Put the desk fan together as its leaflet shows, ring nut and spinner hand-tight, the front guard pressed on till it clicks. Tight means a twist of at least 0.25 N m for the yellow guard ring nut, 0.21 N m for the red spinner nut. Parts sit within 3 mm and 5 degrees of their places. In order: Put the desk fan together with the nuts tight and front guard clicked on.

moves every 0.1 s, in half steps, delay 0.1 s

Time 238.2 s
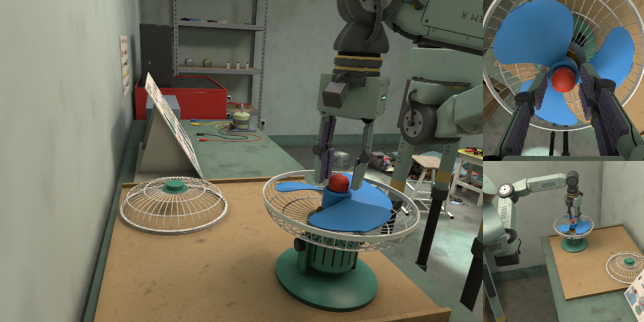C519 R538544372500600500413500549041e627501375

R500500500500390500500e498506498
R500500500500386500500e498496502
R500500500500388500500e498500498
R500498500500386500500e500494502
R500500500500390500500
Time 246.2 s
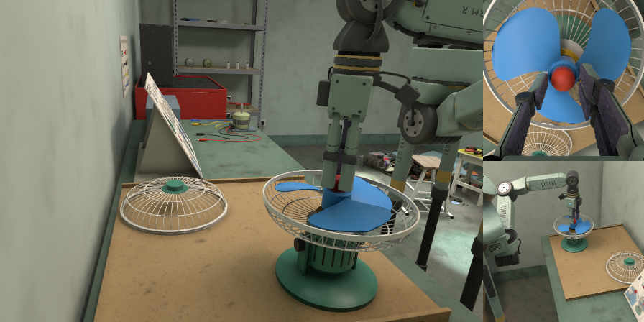C519 R538544372500600500461500408037e627497377

R500500500
R500500498500500500500
hold
R500500498500508500500
R500500500500550500500
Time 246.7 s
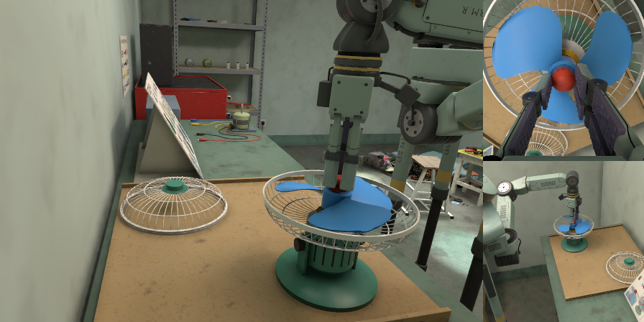C519 R538544372500600500463500407028e628497377

R500500500500594500500
R500500500500614500500
R500500500500616500500
R500500500500620500500e488548480
R500500500500618500500
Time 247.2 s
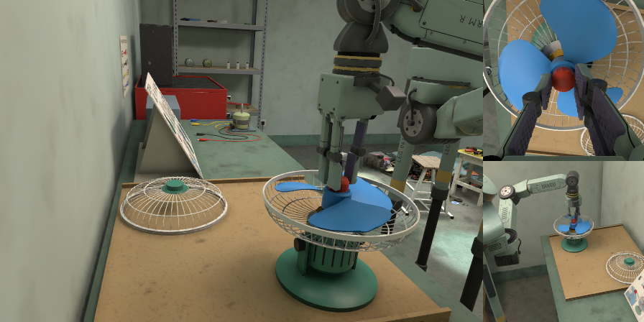C519 R538544372500600500404500472028e626505374

R500498500502618500500e495514495
R500498500502618500500e498502498
R500498500500618500500e500494502
R500498500500620500500e500502500
R500498500500618500500e502496502
